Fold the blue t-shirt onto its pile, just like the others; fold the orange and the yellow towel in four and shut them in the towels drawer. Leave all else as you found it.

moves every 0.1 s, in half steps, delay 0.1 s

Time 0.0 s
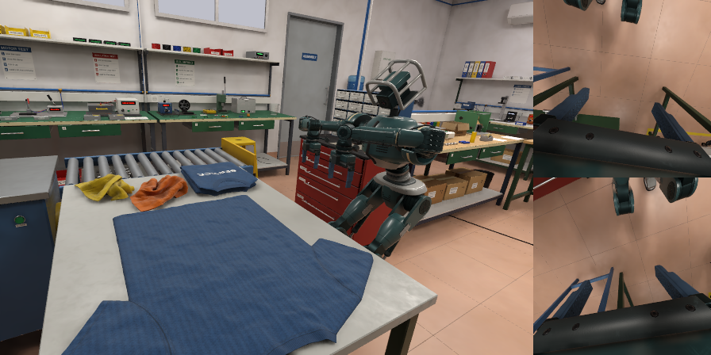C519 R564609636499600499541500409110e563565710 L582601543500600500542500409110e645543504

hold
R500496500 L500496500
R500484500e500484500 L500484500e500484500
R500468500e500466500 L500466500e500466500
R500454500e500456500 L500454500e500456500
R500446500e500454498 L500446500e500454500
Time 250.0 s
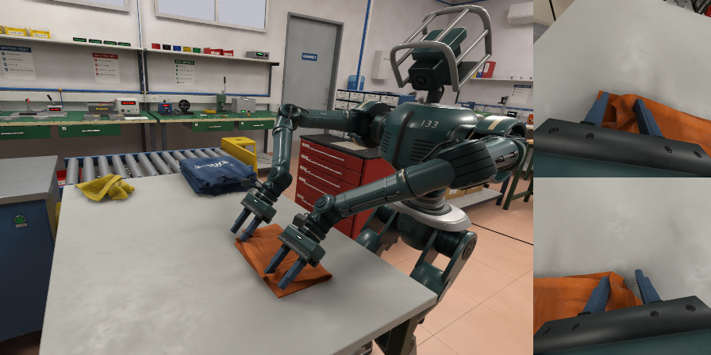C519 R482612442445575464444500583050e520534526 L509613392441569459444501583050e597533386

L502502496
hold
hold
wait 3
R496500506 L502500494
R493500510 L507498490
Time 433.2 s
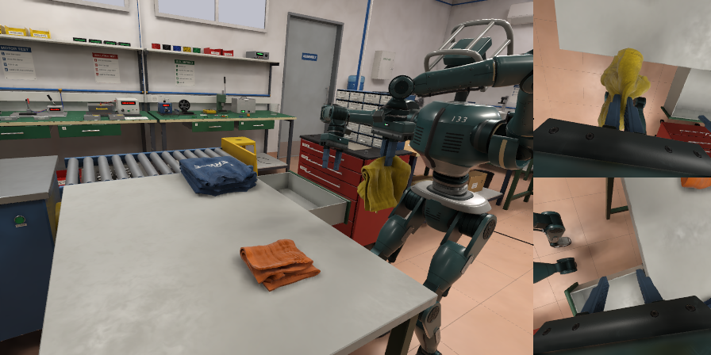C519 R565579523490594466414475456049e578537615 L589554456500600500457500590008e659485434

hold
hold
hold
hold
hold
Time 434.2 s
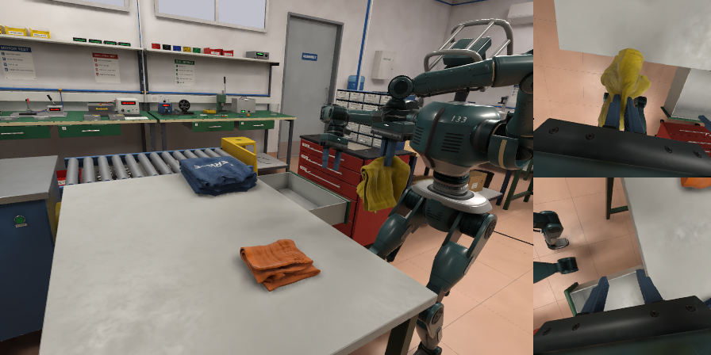C519 R565579523490594466414475456049e578537616 L589555456500600500457500590008e659485434

B500494500
B500490500
B500487500
B500483500
B500480500
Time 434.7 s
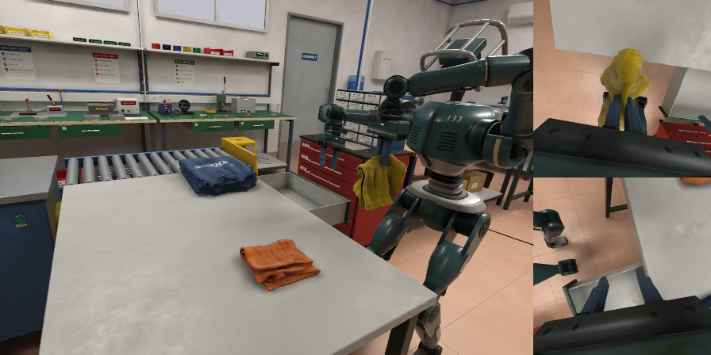C519 R563579526490594466414475456049e576537619 L587554459500600500457500590008e657485437

B500477500
B500474500
B501472500
B501470500
B500467500
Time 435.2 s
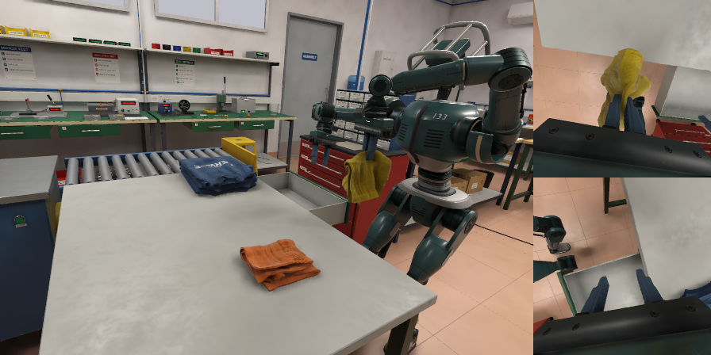C519 R557579537490594466414475456049e569537630 L580554470500600500457500590008e650485448

B500465500
B500464500
B500463500
B500461500
B500461500
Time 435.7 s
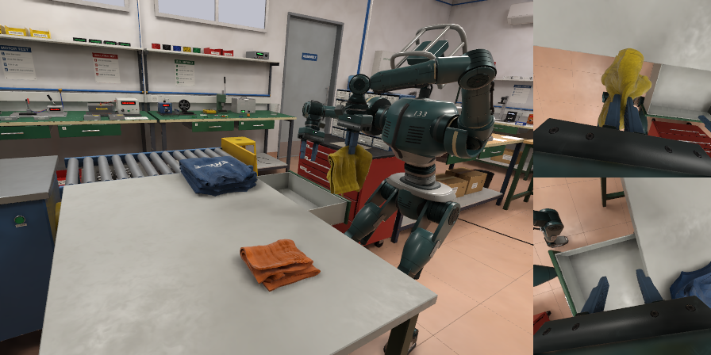C519 R546579555490594466414475456049e560537646 L570555488500600500457500590008e641485464

B500461500
B500461500
B501461500
B501462500
B500463500
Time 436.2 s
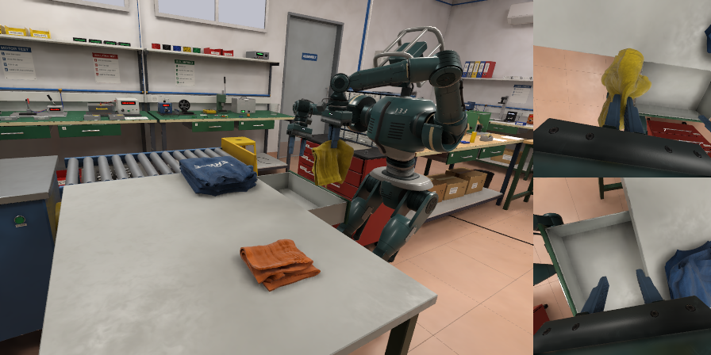C519 R536579571490594466414475456049e549537664 L560554505500600500457500590008e630485482

B500464500
B500466500
B500468500
B500470500
B500473500
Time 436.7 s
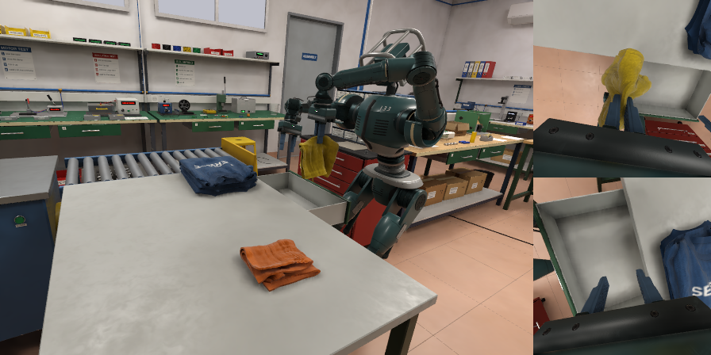C519 R526579589490594466414475456049e539537681 L549555523500600500457500590008e620485499

B500476500
B500478500
B500481500
B500485500
B500488500
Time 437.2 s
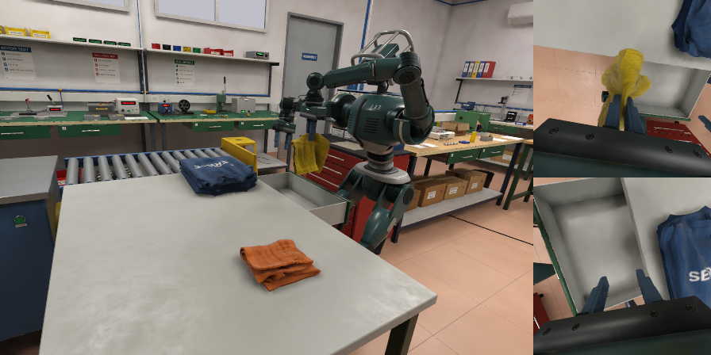C519 R520579600490593466414475456049e533537692 L543554533500600500457500590008e614485510

B501492500
B500495500
hold
hold
hold
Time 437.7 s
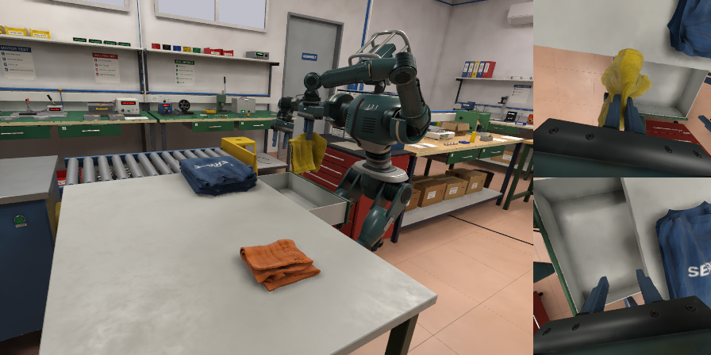C519 R518579602490594466414475456049e531537695 L542555536500600500457500590008e612485513

hold
hold
hold
hold
hold
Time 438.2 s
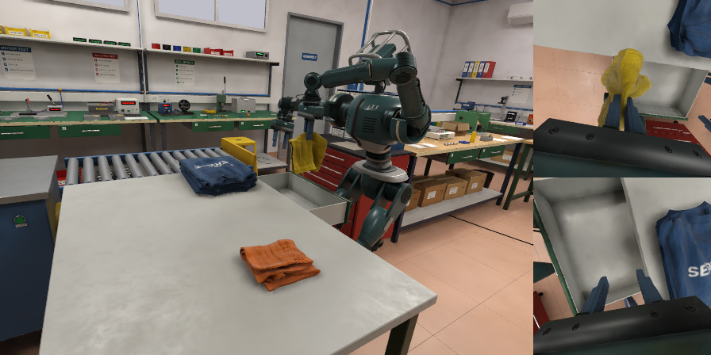C519 R518579602490594466414475456049e531537695 L542554536500600500457500590008e612485513

hold
hold
hold
hold
hold
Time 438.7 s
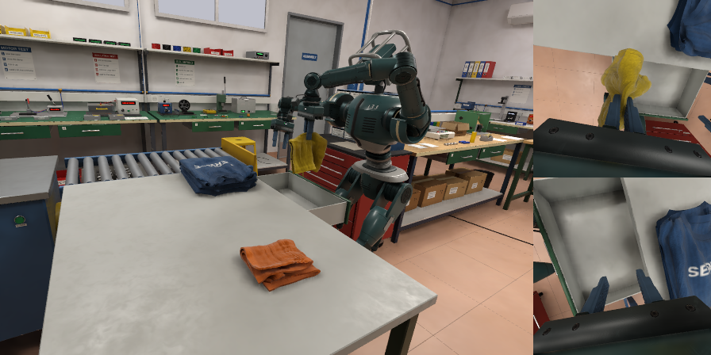C519 R518579602490594466414475456049e531537695 L542554536500600500457500590008e612485513

hold
R502498498498500498500 L500502504500492500500
R502496494494498496500 L500504508500482500500
R504494492492498492500 L501508512500474500500
R507492490491498489500 L503510514502468500500
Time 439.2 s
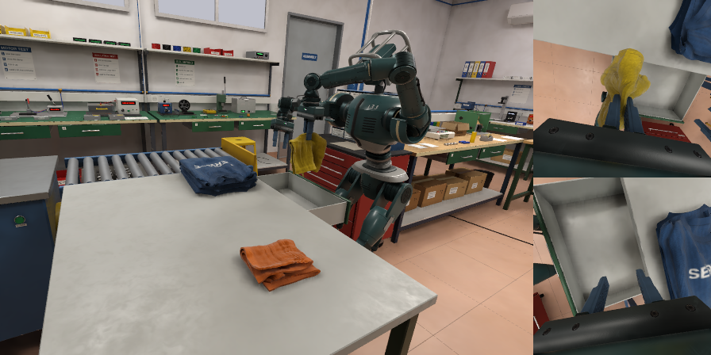C519 R519579601493593463413476456049e531538695 L542555537500600500450500587008e612485514

R507492488489496487500 L501512516502466500500e496502504
R507492488489496487500 L501512516502464500500e492508500
R507492488489498487500 L501512518500464498500e492504502
R507490488489498489500 L501510518500464500500e494496508
R507490490489496489500 L501510518502464500500e495492514
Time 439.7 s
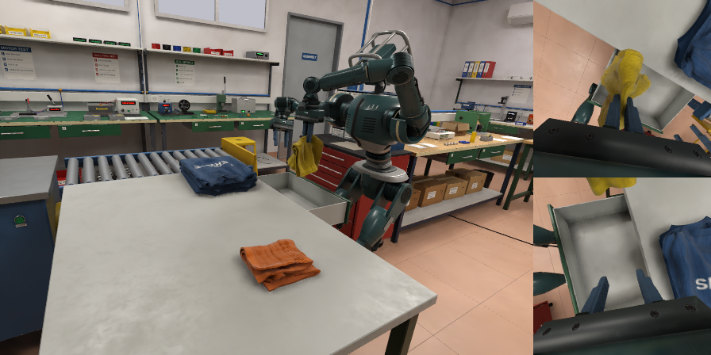C519 R520577598504589454412481456049e532538697 L542558541500600501426500567008e610485515

R507492490489496487500 L501510516502464500500e497494514
R507492488489498487500 L501512516502466500500e496502506
R507492488489498489503 L501512516502466500500e494508498
R507490488489496489500 L501512516502464498500e494504502
R507490488489496487500 L501510516502464500500
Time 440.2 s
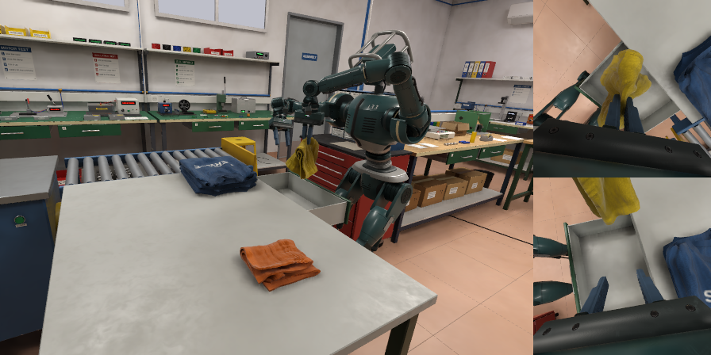C519 R522574596514583446412486455052e532539698 L542561546500600503409499541008e609485517

R507492488489496487500 L501510516500464500500
R507492488491498487500 L503510516500464500500
R507492488489498489500 L501512516502464500500
R507490488489496489500 L501512516502464500500e494500508
R507492490489496487500 L501510516502464500500e494500508
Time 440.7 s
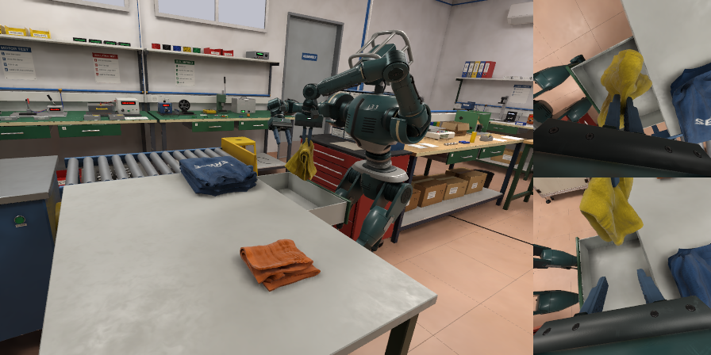C519 R524572592525574438412491454052e532541698 L543565550499600504400499510008e608484520

R507492488489498487500 L501512518502464498500
R507492488489498489500 L501512518500466498500
R507492488489496489503 L501510516500466500500e495498510
R507490488489496489500 L503510516502464500500
R507490488489498487500 L503510516502464500500
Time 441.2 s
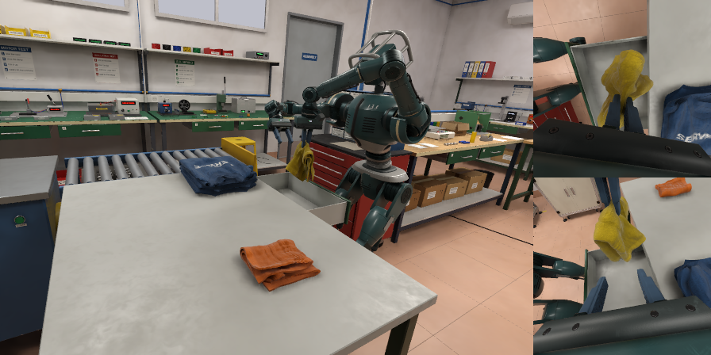C519 R526569589535564432413495451055e532543697 L543568555498600504402499478008e606483523

R507492490491498487500 L501510516502464500500
R507492490491498489500 L499510516502466500500
R507494490490498491500 L501510512500472498500
R504496492492498494500 L501506510500480500500
R502496496496498496500 L502502506500488500500
